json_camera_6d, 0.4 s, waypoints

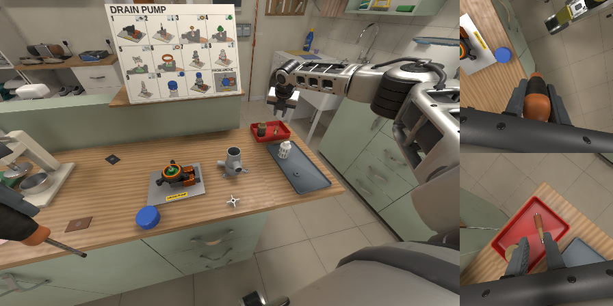R 219 -176 678, 16 38 91, 92 28 -27, 24. L -270 83 183, 2 73 68, -38 64 -67, 29. Base. Head -20 44. Camera 474, 0 -72 -69
{"right": {"position": [0.219, -0.176, 0.678], "rotation": [0.355, -0.884, 0.303, 0.921, 0.276, -0.274], "gripper": 0.024}, "left": {"position": [-0.270, 0.083, 0.183], "rotation": [0.927, 0.241, -0.288, -0.375, 0.637, -0.673], "gripper": 0.029}, "base": [0.000, 0.000, 0.000], "head": [-0.350, 0.767]}

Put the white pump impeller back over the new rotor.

{"right": {"position": [0.149, -0.104, 0.579], "rotation": [0.427, -0.776, 0.465, 0.899, 0.310, -0.308], "gripper": 0.033}, "left": {"position": [-0.270, 0.083, 0.182], "rotation": [0.927, 0.241, -0.288, -0.375, 0.637, -0.673], "gripper": 0.000}, "base": [0.000, 0.000, 0.000], "head": [-0.348, 0.766]}
